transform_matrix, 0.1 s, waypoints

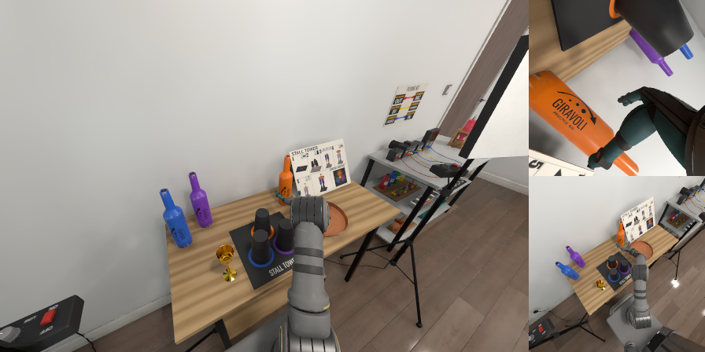R 567 -306 146, 90 -45 0, 45 90 0, 81, tips 13 -16 100, 18 92 103, 4 96 102. Base. Camera 18 117 706, 73 -39 -56, -47 -88 0
matrix: -0.004 0.446 0.895 0.567 0.000 0.895 -0.446 -0.306 -1.000 -0.002 -0.004 0.146; gripper: 0.081; thumb: 0.013 -0.016 0.100; index: 0.018 0.092 0.103; middle: 0.004 0.096 0.102
base: 0.000 0.000 0.000

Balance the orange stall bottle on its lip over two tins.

matrix: -0.004 0.453 0.891 0.580 -0.001 0.891 -0.453 -0.311 -1.000 -0.002 -0.003 0.136; thumb: 0.013 -0.017 0.101; index: 0.017 0.095 0.101; middle: 0.003 0.095 0.103
